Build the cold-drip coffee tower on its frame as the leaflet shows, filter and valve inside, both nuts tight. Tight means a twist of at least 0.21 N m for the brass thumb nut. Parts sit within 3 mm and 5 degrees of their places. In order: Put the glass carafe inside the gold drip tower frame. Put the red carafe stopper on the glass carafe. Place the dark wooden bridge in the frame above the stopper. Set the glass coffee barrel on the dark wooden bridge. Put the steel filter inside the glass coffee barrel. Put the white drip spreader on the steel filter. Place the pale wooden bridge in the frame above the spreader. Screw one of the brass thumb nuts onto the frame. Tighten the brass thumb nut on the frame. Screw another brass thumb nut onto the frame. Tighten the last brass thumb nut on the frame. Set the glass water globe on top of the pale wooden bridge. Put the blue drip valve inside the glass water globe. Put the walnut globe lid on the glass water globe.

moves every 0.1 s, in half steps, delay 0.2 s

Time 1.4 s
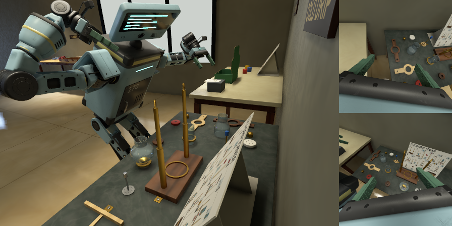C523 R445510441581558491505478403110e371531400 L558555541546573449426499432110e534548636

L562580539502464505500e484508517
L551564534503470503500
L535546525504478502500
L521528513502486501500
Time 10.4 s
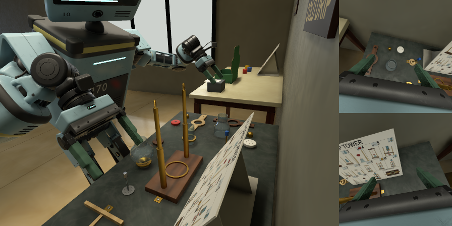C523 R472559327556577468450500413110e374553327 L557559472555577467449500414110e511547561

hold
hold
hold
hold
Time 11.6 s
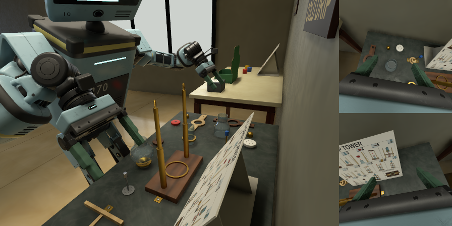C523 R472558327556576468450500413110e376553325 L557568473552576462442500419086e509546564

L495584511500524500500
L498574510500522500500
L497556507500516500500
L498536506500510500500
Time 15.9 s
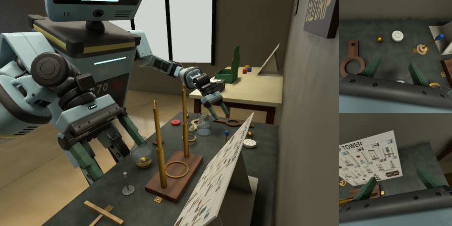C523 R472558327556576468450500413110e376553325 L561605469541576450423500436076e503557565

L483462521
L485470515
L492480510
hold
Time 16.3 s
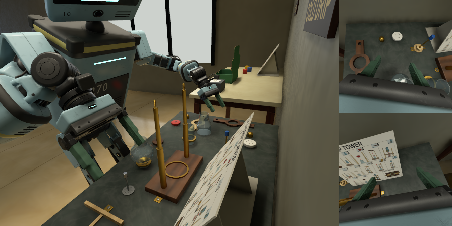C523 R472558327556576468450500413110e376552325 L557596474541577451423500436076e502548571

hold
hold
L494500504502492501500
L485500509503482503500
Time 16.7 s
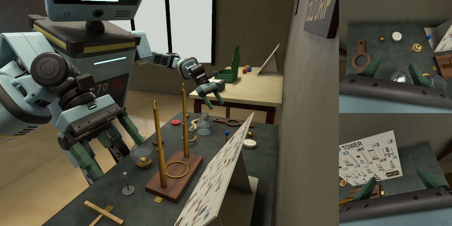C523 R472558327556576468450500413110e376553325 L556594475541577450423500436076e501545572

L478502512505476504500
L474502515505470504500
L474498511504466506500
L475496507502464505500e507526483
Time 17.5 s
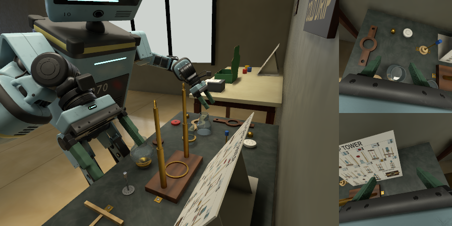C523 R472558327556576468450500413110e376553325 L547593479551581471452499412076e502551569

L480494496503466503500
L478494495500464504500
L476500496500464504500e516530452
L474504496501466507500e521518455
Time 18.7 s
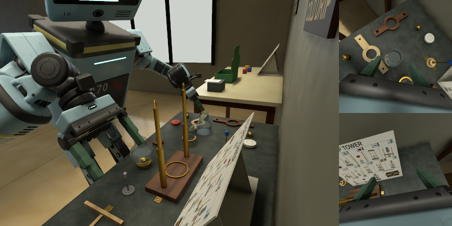C523 R472558327556576468450500413110e376553325 L534594477549586509517500401076e510568546

L516540502e503482519
L522550505e507474520
L524550506e504480517
L522546505
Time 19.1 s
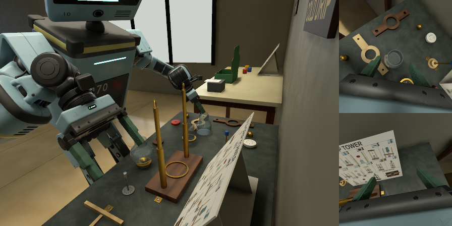C523 R472558327556576468450500413110e376553325 L535598477549587509517501401076e510566548

L516536502497500501500
L508520501
hold
L500500500
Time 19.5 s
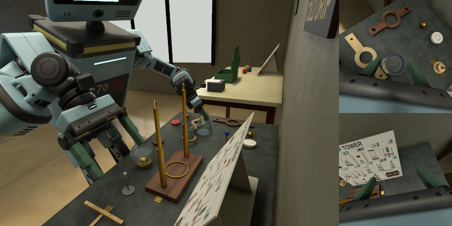C523 R472558327556576468450500413110e376553325 L540608478549587509517500401076e510564550

L500500500500500500460
L500500500500500500460
L500500500500500500460
L500500500500500500460
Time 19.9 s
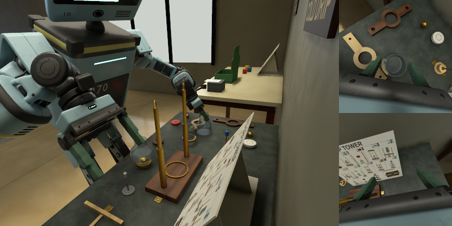C523 R472558327556576468450500413110e376553325 L540609478549587508517500402067e510564550

L500500500500500500490
L500500500500500500490
L500500500500500500490
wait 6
L500476500
L502452496500502500500
L511436485501512498500
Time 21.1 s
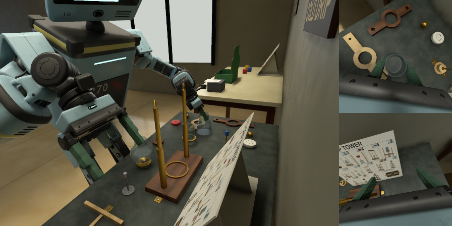C523 R472558327556576468450500413110e376553325 L540609478549587508517500401051e510564550

L520430472501522498500
L530438460500530500500
L534450454500536500500
L536458450500538500500
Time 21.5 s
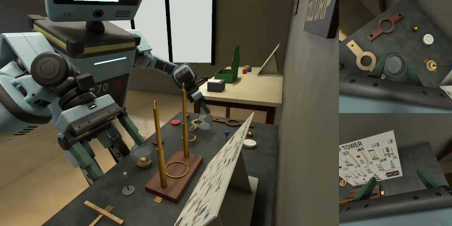C523 R472558327556576468450500413110e376553325 L542597475550587504509500400051e513560549

L536458450500538500500
L533458451500538500500
L532458450499538497500
L524454447499538497500
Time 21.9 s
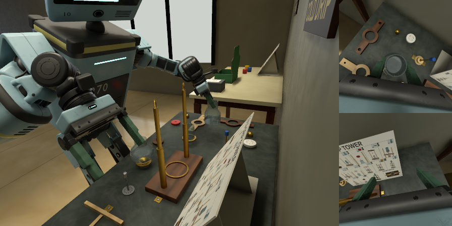C523 R472558327556576468450500413110e376553325 L550587464548587491481500402051e518556544

L510450444500536500500
L483446437500532500500
L456444434498526499500e522486446
L429450442e519488443
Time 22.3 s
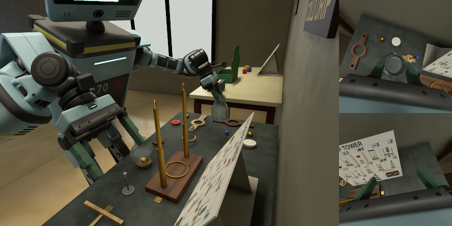C523 R472558327556576468450500413110e376553325 L555577453544587477454500411051e522553538

L410458456e520480441
L400468465500494500500e524464443
L397474472500486500500e525448439
L394478478500484500500e522440431
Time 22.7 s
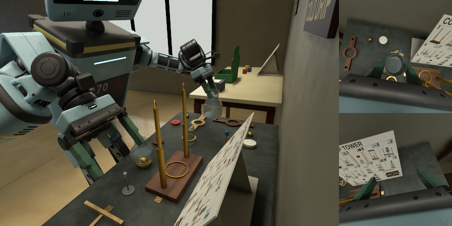C523 R472558327556576468450500413110e376553325 L541566440541587472444500417051e527550526

L394484480499482502500e518436421
L394488480499482502500e512432410
L393492475501482503500e503430395
L395500467501486503500e489428385
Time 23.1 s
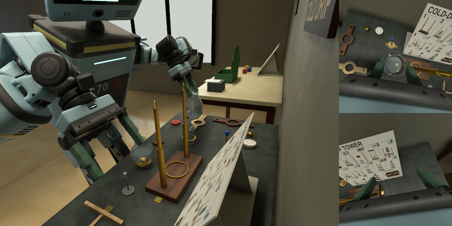C523 R472558327556576468450500413110e376553325 L518561435545586476454500411051e532537511

L400512459500492500500e478428387
L416530446500502500500e469436398
L436550435501510503500e467444417
L472566428501522503500e478472450
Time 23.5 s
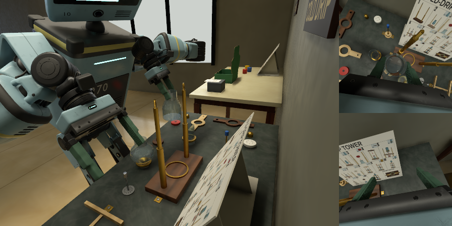C523 R472558327556576468450500413110e376553325 L496561428547586481462500407051e530522487

L505574426499530502500e490510478
L525580428499534502500e503538499
L535580430498538499500e507542509
L538578434498538499500e504542510
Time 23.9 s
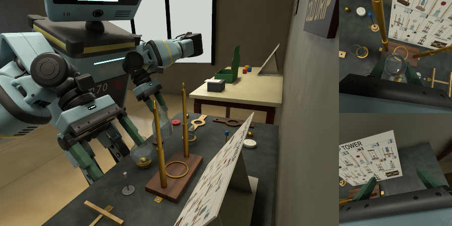C523 R472558327556577468450500413110e376553325 L489575413543587476450501414051e524517474

L535572441500534500500e503534508
L528558453500526500500
L520540467498518499500
L511518483498510499500
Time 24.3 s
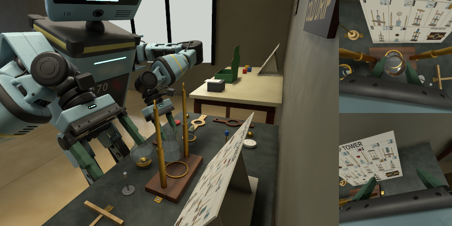C523 R472558327556576468450500413110e376552325 L496592399535587465429501430051e525525475

hold
hold
hold
hold
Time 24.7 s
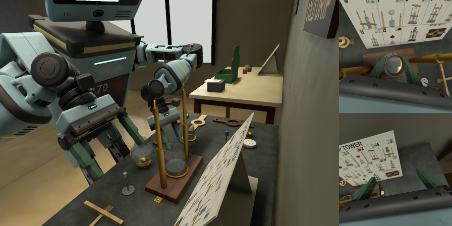C523 R472558327556576468450500413110e376553325 L499597394532587462423500436051e525528475

L501502503
L502506505
L501508503
L500508500
L500508500
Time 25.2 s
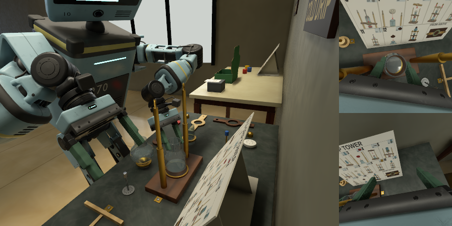C523 R472558327556576468450500413110e376553325 L499598395532586462423500436051e525528476

L500508500
L500508500
L500508500
L500508500
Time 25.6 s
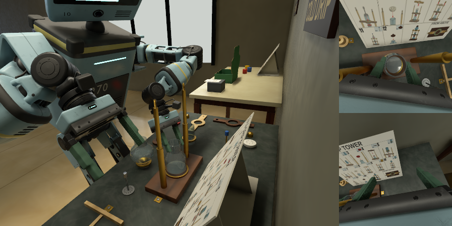C523 R472558327556576468450500413110e376553325 L499600395532587462423500436051e525530475

L500510500
L499510502
L499508502
L500504500
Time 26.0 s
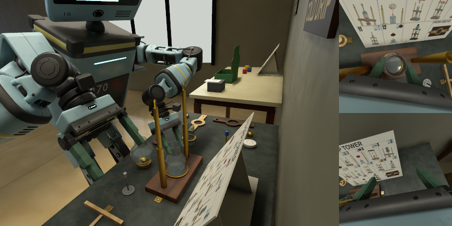C523 R472558327556576468450500413110e376553325 L499602395532586462423500436051e525531475

hold
hold
L500500500
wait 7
L500500500500500500520
hold
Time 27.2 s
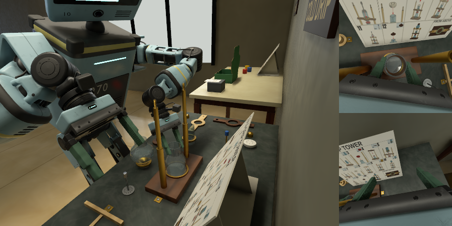C523 R472558327556576468450500413110e376553325 L499603395532587462423500436051e525532475

hold
hold
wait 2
L491484511
L481468525
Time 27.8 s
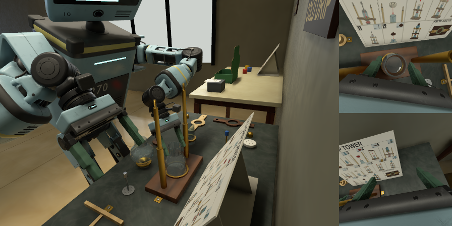C523 R472558327556576468450500413110e376553325 L499603395532587462423500436071e525532475

L474462541500504500500
L467470558500512500508
L467500573498520499500e519492549
L476532583498526499510
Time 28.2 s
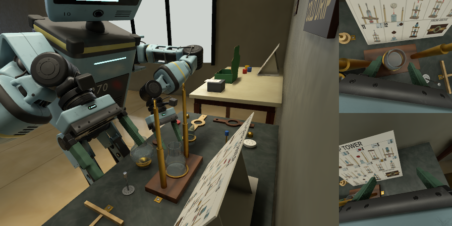C523 R472558327556576468450500413110e376553325 L495597400532587461422500437071e526529478

L497538590498526499500
L521530589498522499500e521504606
L550512584499512497500e518484618
L571496573e508472620
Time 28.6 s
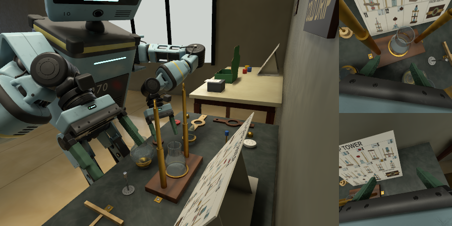C523 R472558327556576468450500413110e376552325 L491601418525586455413500451082e531530493

L584486563498496499500e499464617
L591480557498494499500e490462613
L591478557498492499500e481464603
L587478558498492499500e473480601
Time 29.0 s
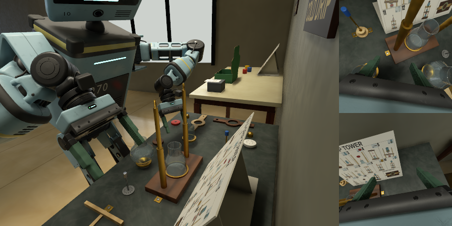C523 R472558327556576468450500413110e376552325 L505601434524585453411500455082e533525518

L576484568500494500500e463500610
L562492584500498500500
L537502593498502499500e437516621
L512512600499508497500
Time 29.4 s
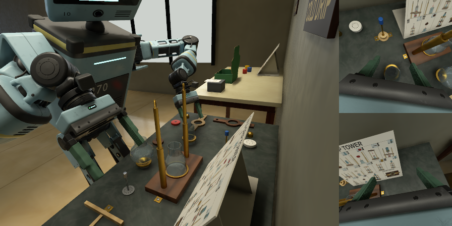C523 R472558327556576468450500413110e376552325 L523597448527584453413500451082e527520542

L489522599499512497500
L475526596498514499500
L461532594500516500500
L454534589498518499500
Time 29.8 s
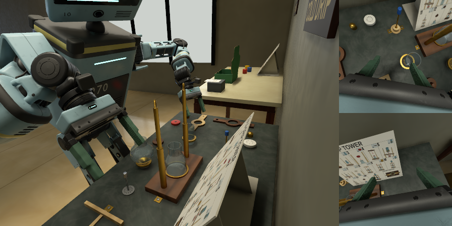C523 R472558327556576468450500413110e376553325 L527599469525583450411500455082e511524567

L449536585498518499500e403498561
Re498496499 L447536586500518500500e411482547
L445536585500518500500e417472537
L446538584500518500500e430468527
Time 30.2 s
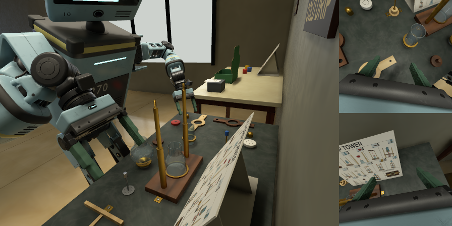C523 R472558327556576468450500413110e376552325 L517606489519582447406500467082e489526584

L453532576501518498500
L456530570500516500500
L464524556500512500500
L475518544501510498500
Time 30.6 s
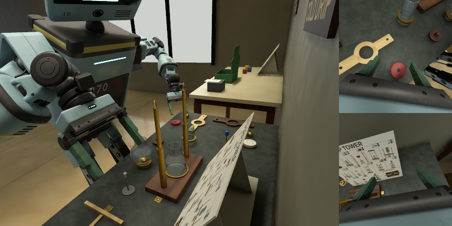C523 R472558327556576468450500413110e376552325 L506614507512582445402500480082e474519591

L486512524
L494504508
hold
hold
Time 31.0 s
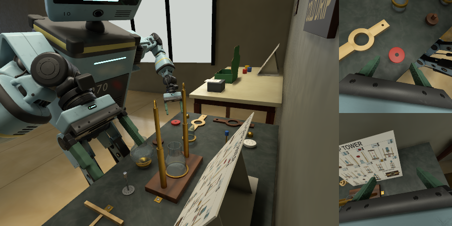C523 R472558327556576468450500413110e376552325 L500618517508582444401501486082e472513591

L498516488499500502500
L499532476
L500540468
L503540467
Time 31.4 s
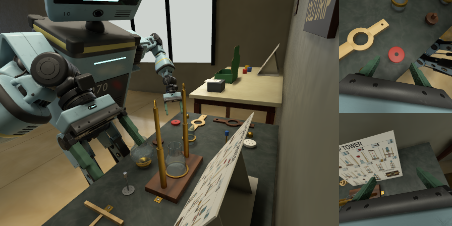C523 R472558327556576468450500413110e376552325 L500619516508582444401500486082e473514591

L504536469
L505528478500500500500
L503516488
hold
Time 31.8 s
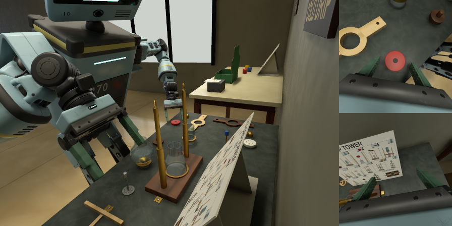C523 R472558327556576468450500413110e376552325 L500627509507582443401500487082e481524588

hold
L498500499500500500460
L500500500500500500460
L500500500500500500460
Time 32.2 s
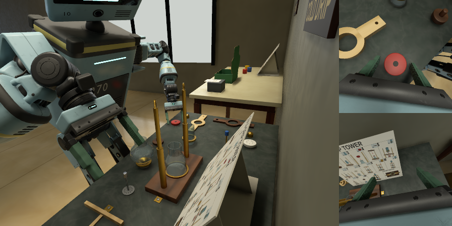C523 R472558327556576468450500413110e376552325 L500630508507582443401500487082e483526587

L500500500500500500460
L500500500500500500490
L500500500500500500490
L500500500500500500490
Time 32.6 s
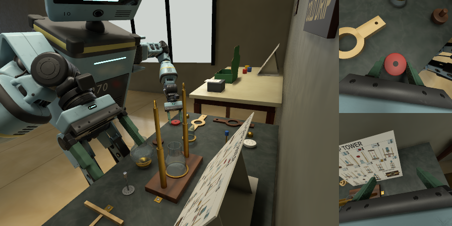C523 R472558327556576468450500413110e376552325 L500630507507582443401500487056e483526587

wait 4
L500478500
L501452498
L510436480500504500500
L524434458500510500500
L538440434500514500500
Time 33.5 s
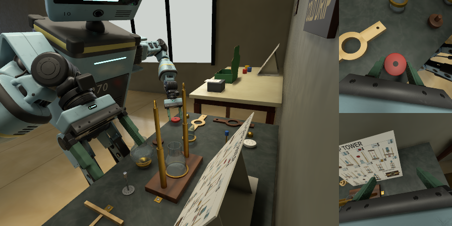C523 R472558327556576468450500413110e376552325 L501623507507582444401500487056e480523589

L546450420500514500500
L551454413500516500500
L551456413498516499500
L545456408498514499500
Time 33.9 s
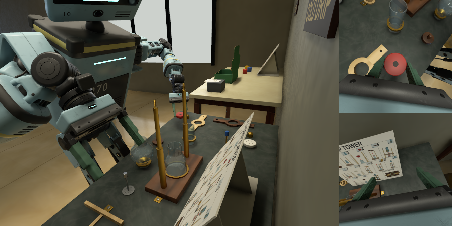C523 R472558327556576468450500413110e376552325 L509610492501582443400500497056e486523586

L537458407501508498500
L522458401
L505462398498496499500
L486468399498488499500
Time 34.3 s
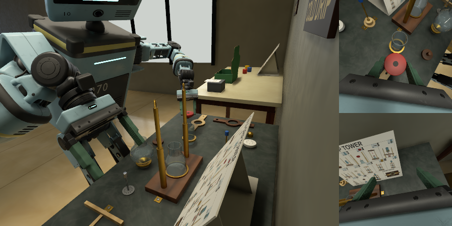C523 R472558327556576468450500413110e376552325 L518601472497582443400500506056e503527575

L470474401500482500500
L456480404500476500500
L445484408500470500500e557532394
L437488413497466501500e549538377
